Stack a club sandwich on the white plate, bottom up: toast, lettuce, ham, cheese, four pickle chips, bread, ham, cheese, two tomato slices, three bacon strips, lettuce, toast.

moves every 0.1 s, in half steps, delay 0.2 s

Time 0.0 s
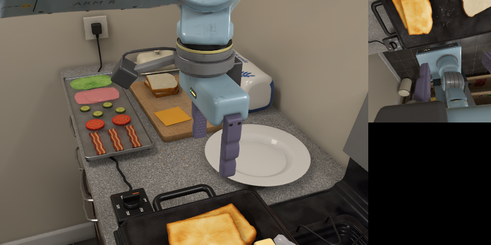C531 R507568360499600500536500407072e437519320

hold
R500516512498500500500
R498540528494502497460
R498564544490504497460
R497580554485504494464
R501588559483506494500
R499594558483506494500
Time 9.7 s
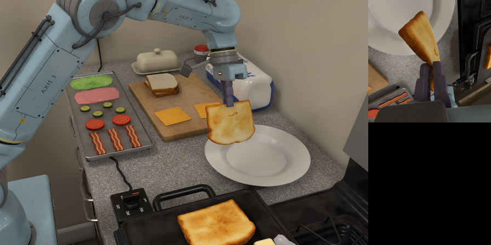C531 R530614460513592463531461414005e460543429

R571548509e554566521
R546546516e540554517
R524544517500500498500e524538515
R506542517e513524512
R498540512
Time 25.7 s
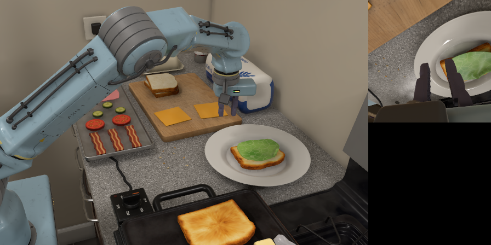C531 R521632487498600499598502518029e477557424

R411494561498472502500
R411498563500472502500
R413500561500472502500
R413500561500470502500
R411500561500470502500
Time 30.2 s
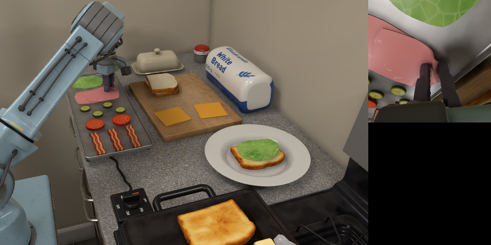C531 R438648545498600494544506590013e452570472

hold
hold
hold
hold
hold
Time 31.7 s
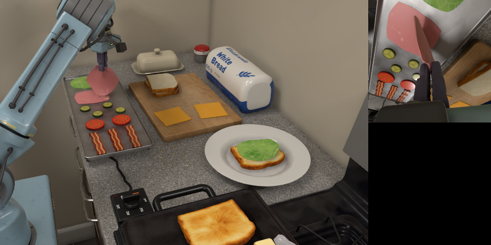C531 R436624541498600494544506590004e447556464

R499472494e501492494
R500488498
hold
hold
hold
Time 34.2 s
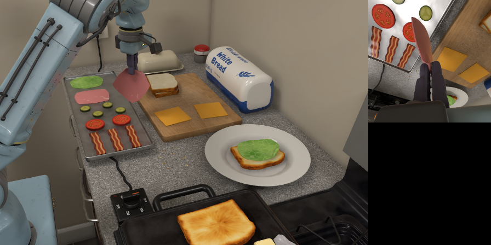C531 R466615506498600496545505589004e456542433

R577498419502502500500
R575500419e510492437
R577498417502502498500e512496439
R577500417
R577500417
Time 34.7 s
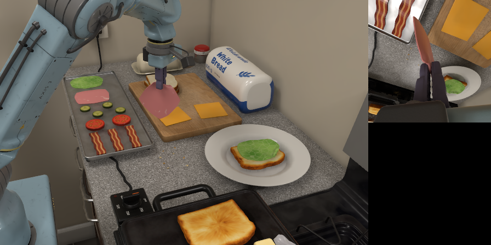C531 R489614481498600498546503589004e459538411

R577502417500502498500
R579504417
R579504419502502498500
R581506420
R583508420e528524457
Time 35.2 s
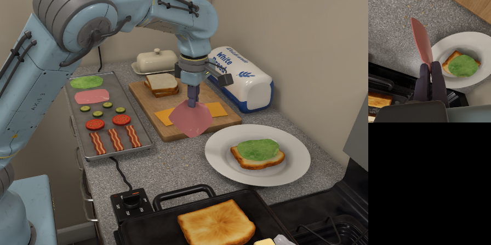C531 R510615459499600499548501588004e462539399

R586512428500500498500
R589518439
R584530476
R577542516500502500500
R560548552
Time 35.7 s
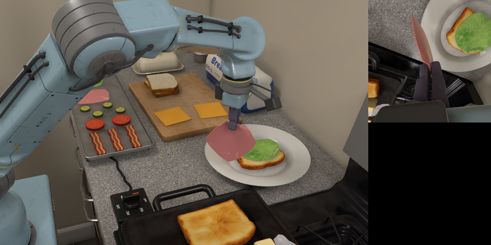C531 R533619442500600500548500588004e472549392

R546546568
R535546571
R532546567
R527544556
R524544547
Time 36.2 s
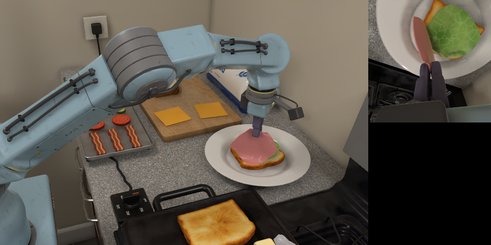C531 R545631456500600499548501588004e483561403

R519542539
R516540530
R513536524e516536516
R510532519
R506526513
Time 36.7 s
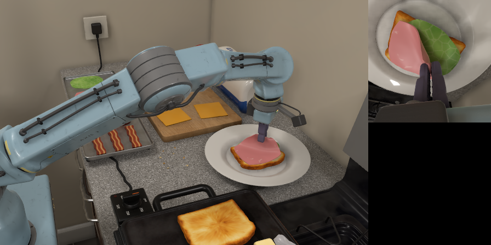C531 R551642467500600499548501588004e490573415

R505520509500500500506
R503512504
hold
hold
R500500500502500500513
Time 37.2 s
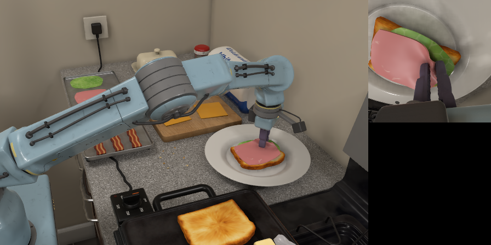C531 R552647470500600499548501588009e492579418

R500498500
R500496498500500500500
hold
hold
hold
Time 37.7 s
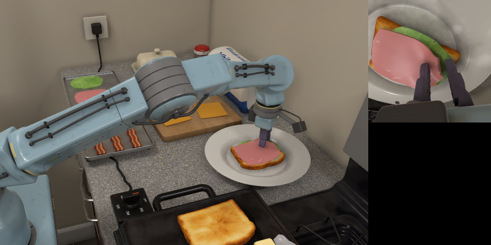C531 R552647470500600500548500588022e492579417

R500486502
R498472502500502500500
R495462505500508500500
R493460509500516500500
R490464517500524502500
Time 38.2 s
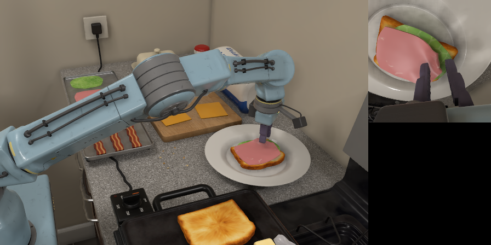C531 R552642471500600500550500586022e491576418

R485466524500532502500
R482474530500536502500
R480478534500536502517
R480484534500536502500
R479486536500536502500
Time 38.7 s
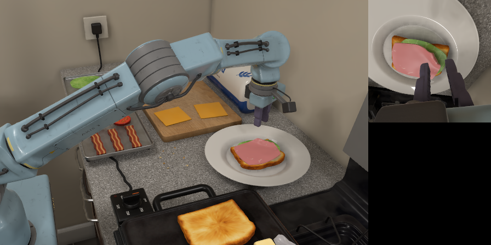C531 R548634476499600500571501571022e488573422

R479490538500536502500
R477492537500536502500
R477494537500536502500
R477496537500536502500
R477500537500536502500
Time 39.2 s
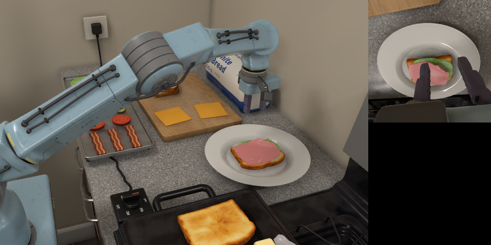C531 R542631487497600500592502539039e485572431

R477502537500536502500e493506521
R477502537500534500500e495506522
R477506539500534502500
R477506537500536502500
R479510536500536502500
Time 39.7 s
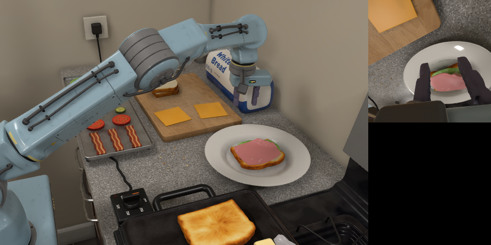C531 R537631497497600501599503510039e483572436

R479510536500536502500
R477514535500536502500
R478518533500536502500
R480520534500536502500
R482524532500536500500
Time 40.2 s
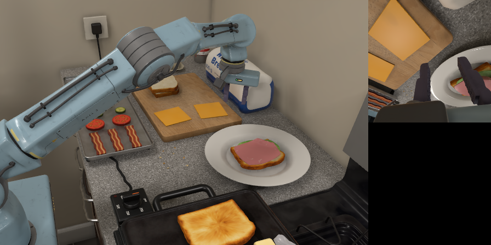C531 R530635507495600502596505473039e480574444

R482530528500532502500
R487536521500520502500
R492538513
R495524507
hold
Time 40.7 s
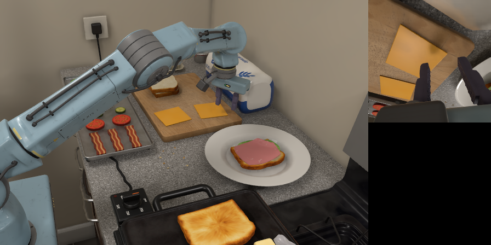C531 R526642513495600502587505451039e480577448

hold
R500500498
hold
R500502500
R496508499
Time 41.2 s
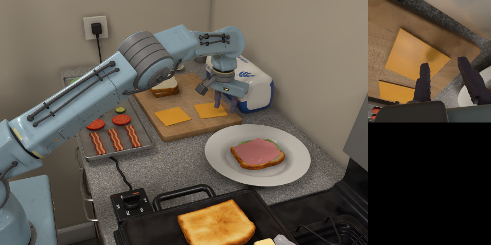C531 R526644514495600502587505452039e480578449

R494514497
R497516496
R500514498
R500510500
R500504500
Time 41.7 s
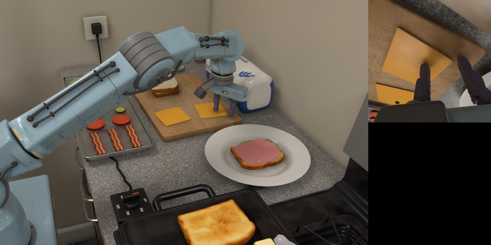C531 R525647513495600502587506452039e480579448

R500504500
hold
hold
R500504500500502500493
R500506500500502500479
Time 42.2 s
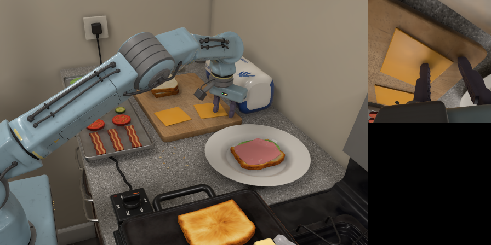C531 R525648513495600503587506452039e481579448

hold
hold
hold
R500504500498498500494
hold
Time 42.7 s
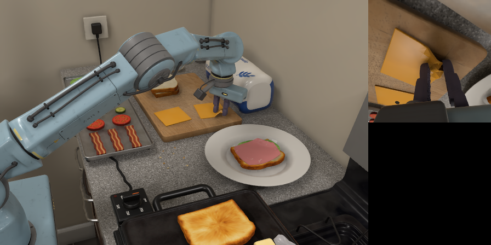C531 R525648513495600503587506451019e481579448

R500506500500500500500
hold
R500504500500500500493
hold
hold
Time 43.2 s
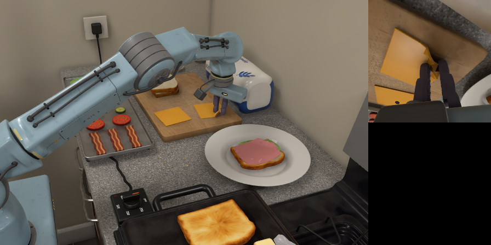C531 R525648513495600502587505451011e480579448

hold
hold
hold
R500498500
R500486500
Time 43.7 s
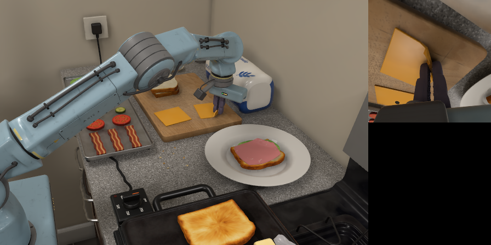C531 R525648513495600502587505451005e480578448

R498466502
R494446503
R489430507
R485420508
R481418510
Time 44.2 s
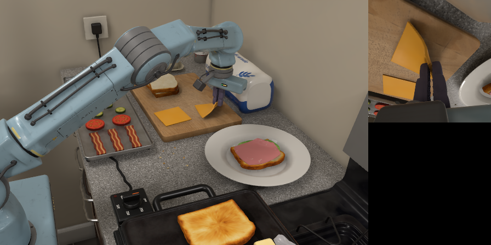C531 R524637514495600502587505451004e478574449

R483426508
R487440508
R491454505
R494470503
hold
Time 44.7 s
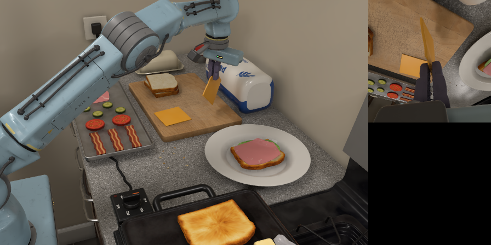C531 R520620516496600502587505451004e473569451

hold
hold
hold
hold
hold
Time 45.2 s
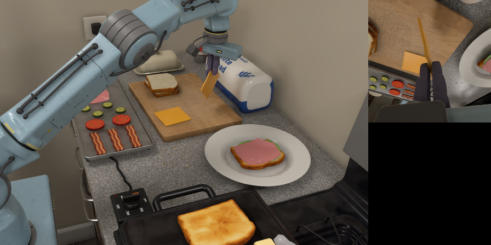C531 R520617517495600502587505451004e472568451

hold
hold
hold
hold
hold
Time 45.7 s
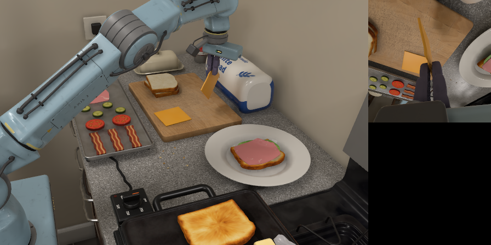C531 R520617517495600502587505451004e472568451

hold
hold
R502496484
R505494464
R508492440
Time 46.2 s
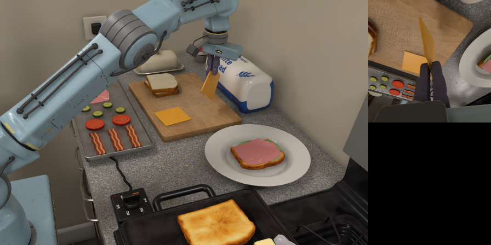C531 R520617516495600502587505451004e472568451

R510494425500498498500e507454428
R512498407498496498500e505452416
R513504395498494498500
R512512391498494498500
R516520393499494496500
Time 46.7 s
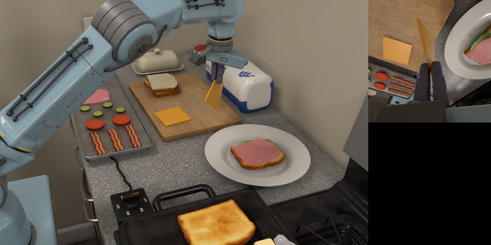C531 R523617494497600502588504454004e472555431

R530534407498494498500
R546544425498494498500
R561546445498494498500
R570542459498496498500
R570538471498498498500
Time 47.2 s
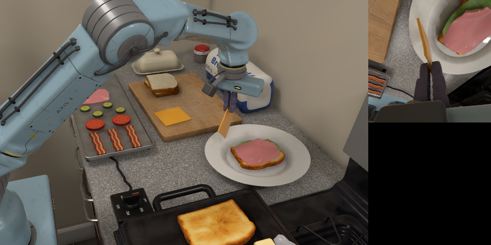C531 R530625472499600501591501458004e473551418

R566534472
R558534475
R549540478
R538542485
R528540487
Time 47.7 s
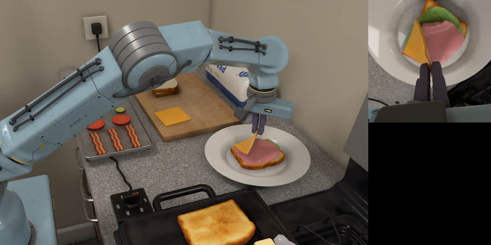C531 R549636463500600500591500460004e485565417

R519536490
R515532492e517526494
R511528495
R506522499500500500506
R502512500
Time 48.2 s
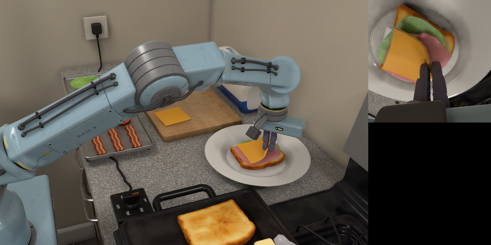C531 R554646461500600500591500460004e489573416

R502504500
hold
R500500500500500500512
R500498500
R500496500
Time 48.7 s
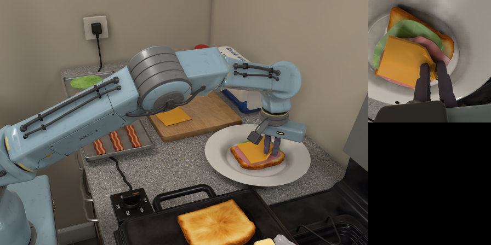C531 R555647461500600500592500460012e490574416

hold
hold
hold
R500486500
R498472502
